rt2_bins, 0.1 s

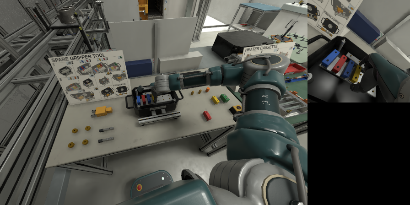R 546 -154 919, 1 1 -100, 100 -7 1, 45, tips 15 6 124, 14 87 125, 6 44 67, -10 41 59, -22 41 53. Base. Head -17 52. Camera 125 -26 1422, 59 -18 -79, -29 -96 0

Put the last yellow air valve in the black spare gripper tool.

0 128 127 139 128 128 128 132 128 128 128 128 128 128 128 128 130 128 128 128 128 128 127 128 128 128 128 128
